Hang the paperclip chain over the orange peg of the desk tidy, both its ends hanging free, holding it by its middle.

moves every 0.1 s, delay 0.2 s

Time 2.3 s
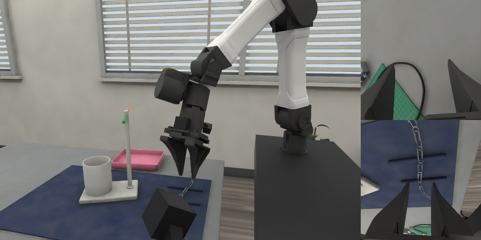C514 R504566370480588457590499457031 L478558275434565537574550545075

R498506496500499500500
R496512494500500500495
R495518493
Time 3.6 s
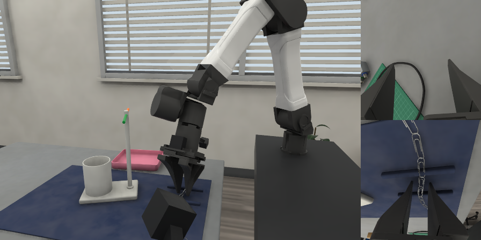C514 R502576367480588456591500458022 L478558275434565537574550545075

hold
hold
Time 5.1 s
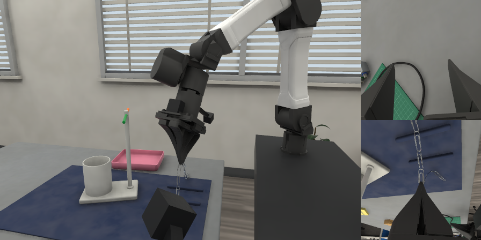C514 R499554369473587459584501445000 L478558275434565537574550545075

R484442519499521501500
R481450523500522500500
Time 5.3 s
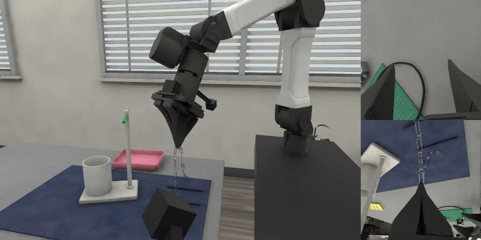C514 R497545370468587462577501436000 L478558275434565537574550545075

R479456529500523500500
R477462534500523501500
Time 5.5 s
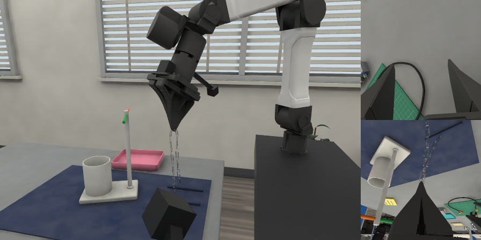C514 R495536373464587466569500428000 L478558275434565537574550545075

R475475539500522500500
R474486540499522500500
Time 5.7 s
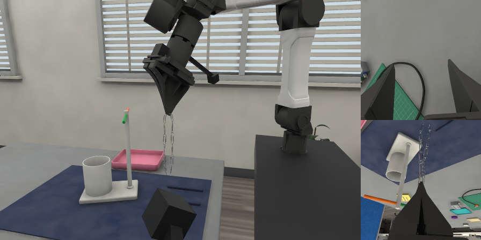C514 R491528378459586471559501419000 L478558275434565537574550545075

R471493538499522500500
R470495533499522501500
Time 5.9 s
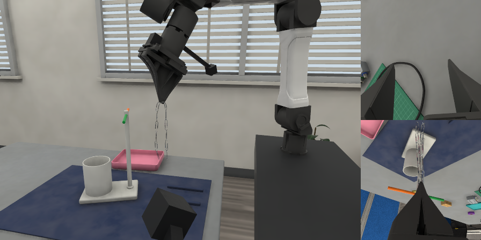C514 R487524384455586476549501413000 L478558275434565537574550545075

R468496527500520501500
R467498521500516500500
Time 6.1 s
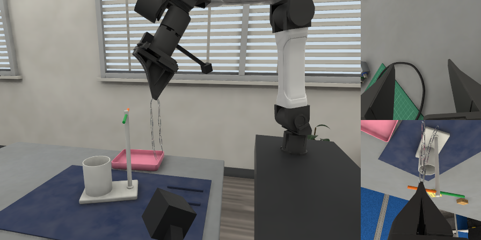C514 R482523390452586481537500407000 L478558275434565537574550545075

R467500511500512499500
R470501502500510499500
